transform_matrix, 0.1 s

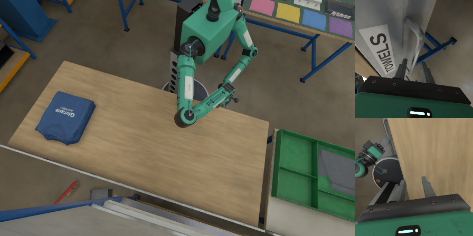R 387 -210 940, 0 0 -100, 39 -92 0, 40. L 471 -51 688, 72 -38 -57, -27 61 -74, 34. Base. Camera 467 -921 2123, -18 33 -93, 77 64 8
right matrix: 0.919 0.394 -0.001 0.387 0.394 -0.919 0.000 -0.210 -0.001 -0.001 -1.000 0.940; gripper: 0.040
left matrix: -0.636 -0.268 0.724 0.471 -0.693 0.612 -0.382 -0.051 -0.341 -0.744 -0.575 0.688; gripper: 0.034
base: 0.000 0.000 0.000

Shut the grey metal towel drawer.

right matrix: 0.919 0.394 -0.001 0.387 0.394 -0.919 -0.001 -0.210 -0.001 0.001 -1.000 0.940
left matrix: -0.639 -0.265 0.722 0.453 -0.689 0.613 -0.385 -0.041 -0.340 -0.744 -0.575 0.704; gripper: 0.036
